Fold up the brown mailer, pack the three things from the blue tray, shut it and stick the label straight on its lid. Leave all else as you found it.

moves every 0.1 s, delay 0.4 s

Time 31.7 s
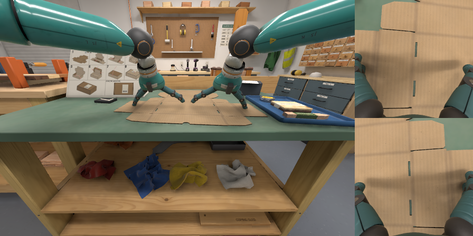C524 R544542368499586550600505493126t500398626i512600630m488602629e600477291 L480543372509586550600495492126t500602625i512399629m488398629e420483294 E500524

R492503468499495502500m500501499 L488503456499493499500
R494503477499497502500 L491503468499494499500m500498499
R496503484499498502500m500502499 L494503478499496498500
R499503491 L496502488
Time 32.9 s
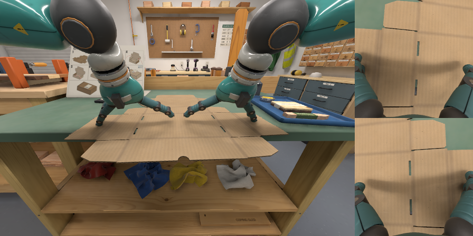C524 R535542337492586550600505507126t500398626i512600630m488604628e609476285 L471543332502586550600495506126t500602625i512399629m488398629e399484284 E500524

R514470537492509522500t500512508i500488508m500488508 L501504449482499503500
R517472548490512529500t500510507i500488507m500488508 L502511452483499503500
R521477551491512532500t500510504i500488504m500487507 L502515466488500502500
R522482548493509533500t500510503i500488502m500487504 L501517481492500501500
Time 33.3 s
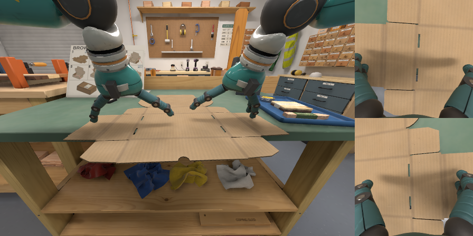C524 R537536337487587547599512506126t500408635i512589637m488592636e614472281 L471539327498591542600499506126t500602625i512399629m488402632e400479286 E500524

R523489544496505533500t500508501i500488501m500487502 L501518491495500500500
R523495542498503534500i500488500m500488501 L501517496497500499500
R520502538500502532500t500503500i500488500m500488500 L500511499498500500500
R515506533502502528500t500507500i500489500m500489500 Lt500499500
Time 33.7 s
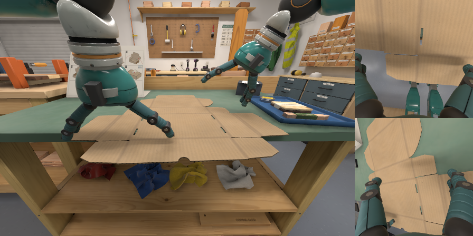C524 R543524353463584539589545489126t500421644i512576645m488580644e618472278 L472541306494598519600505506126t500602625i512399629m488399629e402481286 E500524

R506508526505503523500t500510500i500489500m500489500
R498511521507504518500t500510500i500488500m500489500 L499501500
R491512516508505514500t500509500i500489500m500488500
R487511512507505510500t500508500i500488500m500489500
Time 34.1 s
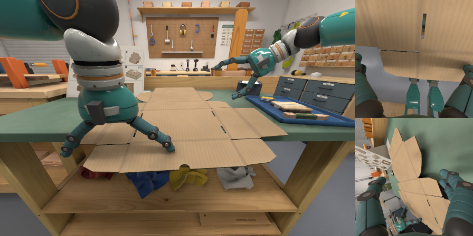C524 R552520374426556538552583479113t500431646i512559647m488562647e614487279 L473548302494599512600505506126t500603625i512399629m488399629e402485286 E500524

R483510509505503506500t500509500i500488500m500488500
R481508507t500509500i500489500m500488500 Lt500501500
R478507506t500510500i500495500m500489500
R477506504t500510500i500496500m500495500
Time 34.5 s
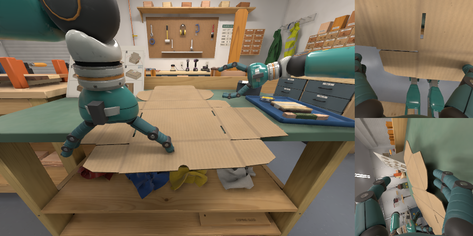C524 R552523384416529545525596485088t500442646i512546647m488549647e604500283 L473548302494599512600505505126t500601626i512399629m488399629e402485286 E500524

R476506501t500510500m500496500
R477505500t500510500
R478506499t500502499i500496499m500496499 Lt500499501
R480505499t500510498i500490498m500490498
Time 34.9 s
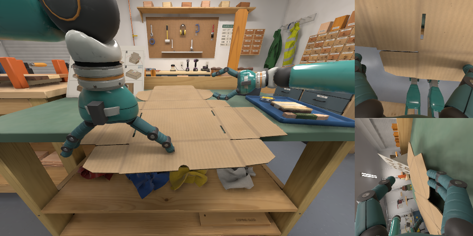C524 R544526387416522549520597489065t500453646i512534647m488536647e598504284 L472548302494599512600505506126t500603625i512399629m488399629e402485286 E500524

R482505499499499500500t500513497i500486497m500486497 Lt500498501
R484505499t500510498i500490498m500489498
R491503500t500498501i500507501m500506501
Rt500494502
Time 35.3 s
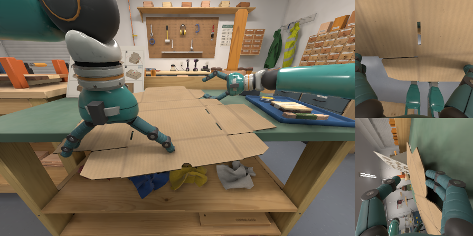C524 R535528387416523549520597489053t500463646i512532647m488533647e594506285 L473548302494599512600505506126t500603625i512399629m488399629e402485286 E500524

Ri500510502m500510502
hold
L500500500
L500494502499499500500
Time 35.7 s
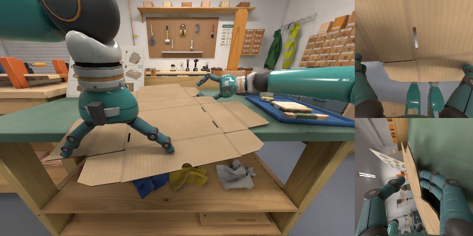C524 R528531387415523548520597489032t500473644i512521645m488522645e591507286 L473548302494599512600505505126t500602626i512399629m488399629e402485286 E500524

L499487505
L500484511499500500500
L503485517500500500500t500501500
L508488529505500500500
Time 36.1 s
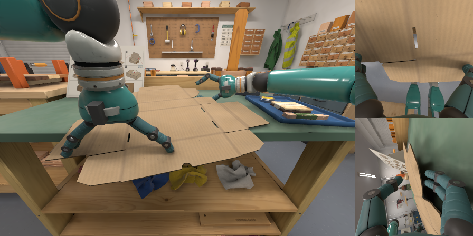C524 R528530387415523548520597489047t500467645i512531646m488531646e591507286 L473548302494599512600505505126t500602626i512399629m488399629e402485286 E500524

L512492541511501500500
L515500547514501499500
L516506546515500499500
L514512537512500499500
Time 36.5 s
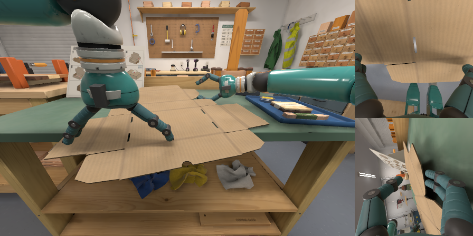C524 R528530387415523548520597489047t500467646i512531647m488532647e591507286 L473542306495599511600505506126t500602626i512399629m488399629e403481287 E500524

L510515525508500500500
L505517512504500500500
L501516504
R499500500500500501500 L500513501t500499500
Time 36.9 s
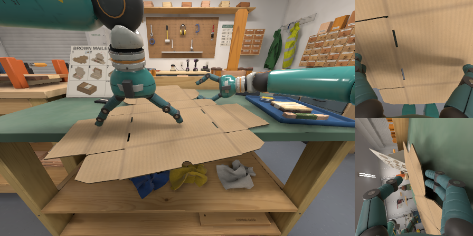C524 R528531387415523548520597488047t500467646i512531647m488532647e591507286 L478542325495596528600503506126t500602626i512399629m488399629e409481290 E500524

R499500501m500496500
Rm500495499 Lm500501501
Rm500494499
R500499501
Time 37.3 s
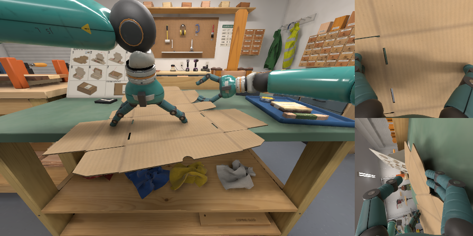C524 R528531387415523548520597489049t500467646i512531647m488535647e591507286 L481546333495593536600503506126t500603625i512399629m488397628e413485292 E500524

R507500500m500494499 L498509500m500503502
R516500498m500493499 L497507500m500504503
R523501497 L497506500m500504503
R526501496m500501500 L498505501m500504503
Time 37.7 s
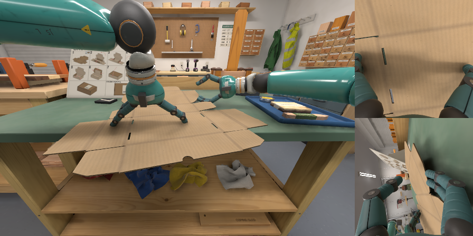C524 R528531387415523548520597489048t500467646i512531647m488535647e591507286 L482546333496593536600502506126t500602625i512399629m488395627e413485292 E500524

R526501497 L499504501500501500500
R525501497m500503501 L500505501500502500500m500504503
R525502497 L502505502500503500500
R525501498 L503505503500504500500
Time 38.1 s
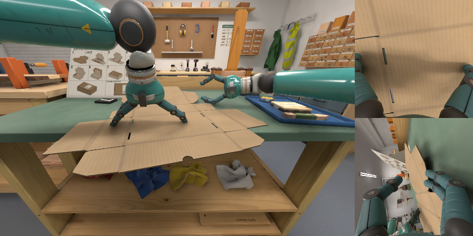C524 R534531386415522548519597489045t500467646i512531647m488529646e594507285 L481546333496593536600502506126t500602625i512399629m488397628e413485292 E500524

R524501499 L505505503500506500500
R520501499501501500500 L507505503500508500500m500504503
R512501499 L507505503499509500500
R504500500500500500500 L507505502499508500500
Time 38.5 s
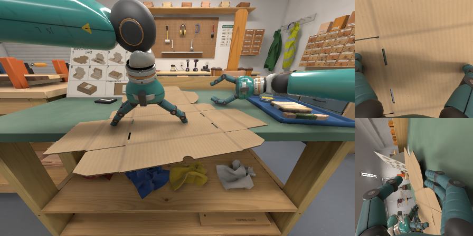C524 R544531384415522548519597489047t500467646i512531647m488531647e599507282 L482546333496593536600503504126t500602626i512399629m488397628e413484292 E500524

L507505502500507500500m500504503
L506505501500507500500
L504505500t500501500
R500501500 L503505499499504500500
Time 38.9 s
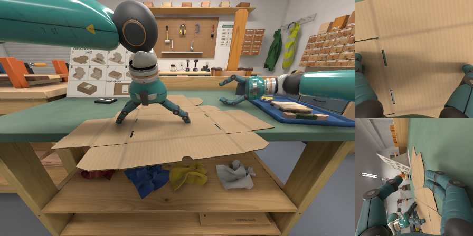C524 R553531383416522549519598489047t500467646i512531647m488531647e601507281 L484546335499593536600503496126t500602626i512399629m488397628e414484292 E500524

L502505499
hold
hold
hold
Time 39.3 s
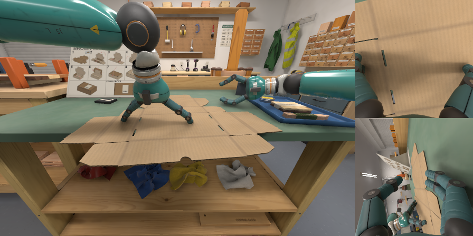C524 R553531383415522548519597489047t500467646i512531647m488531647e601506281 L486546336502593536599503489126t500602625i512399629m488398628e415484292 E500524

L501505499t500499501
R501501502
hold
R500501501
Lt500499501
hold
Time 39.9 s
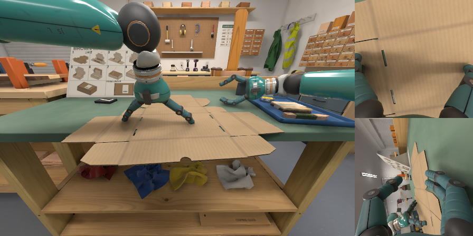C524 R553531383415522548519597489047t500467646i512531647m488531647e601506281 L486546336502593536599503487126t500603625i512399629m488398629e415484292 E500524

hold
L501505499500503500500
L501505498500504500500t500498501
L500505498499504500500
L500504498499504500500
L498494495
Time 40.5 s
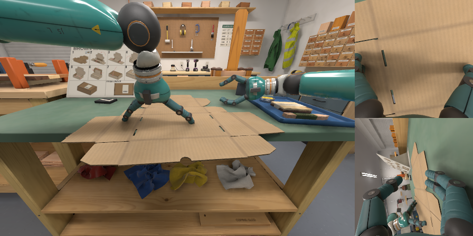C524 R553531383415522548519597489047t500467646i512531647m488531647e601506282 L487546336502593536599503487126t500603625i512399629m488398628e415484292 E500524

L495485490e491487499
L489481478498497500500m500501500
L482486463496492501500t500501499m500498498
L477494449492487502500m500497497
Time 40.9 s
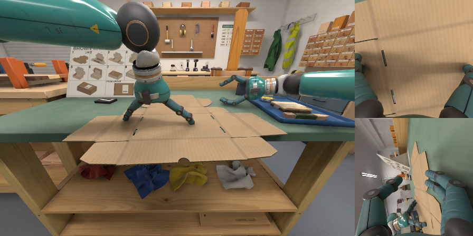C524 R553532383415522548519597489047t500467646i512531647m488531647e601506281 L487546335503593536599503483126t500602626i512399629m488398629e415484292 E500524

L474502442489483503500m500496497
L477510450488486502500
L482517465489492501500
L489521480491497501500
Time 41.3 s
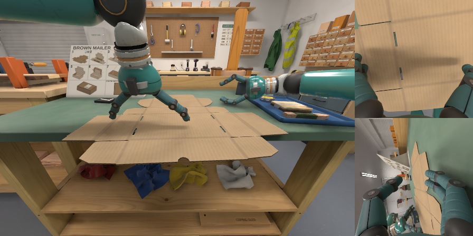C524 R553531383415522548519597489047t500467646i512531647m488531647e601506281 L481539323500595532599503490126t500601626i512399629m488401631e409479291 E500524

L495521490494500500500
L499518497497500500500
L499515499498500501500
L500508500
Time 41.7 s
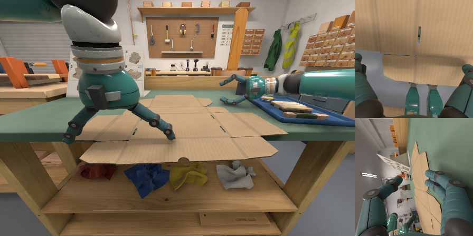C524 R553531383415522548519597489047t500467646i512531647m488531647e601506281 L473544304494598516600505506126t500601626i512399629m488399630e403481287 E500524

Lt500501500
hold
hold
hold
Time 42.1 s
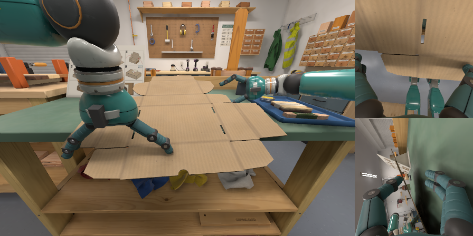C524 R553531383415522548519597489047t500467646i512531647m488531647e601506281 L472550302494599512600505506126t500602626i512399629m488399630e402485286 E500524

R494501501 L500498501
R487501502 L501496501
R482501502 L501496500t500499500
R480502503 L500499500
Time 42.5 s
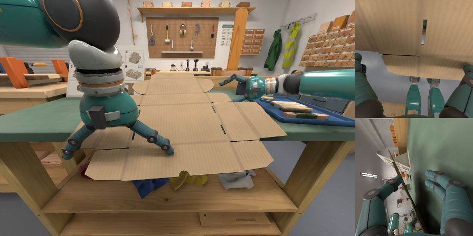C524 R553531383415522548519597489047t500467646i512531647m488531647e601506281 L472550302494599512600505506126t500603625i512399629m488399630e402485286 E500524

R476501503
R472500503
R471500503
R470500503
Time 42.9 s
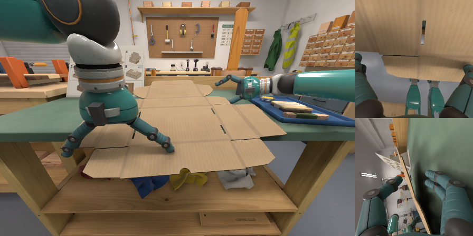C524 R547532384415522548519597489047t500467646i512531647m488531647e600507282 L472549302494599512600505506126t500603625i512399629m488399630e402484286 E500524

R472500503
R477500502
R487500501
hold
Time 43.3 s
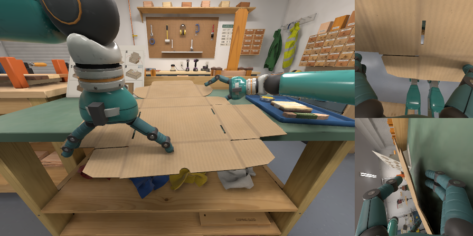C524 R535532385415522548519598489047t500467646i512531647m488531647e596508283 L472549303494599512600505506126t500602625i512399629m488399630e402484286 E500524

R499500500
hold
L500499500
L499493501499500500500
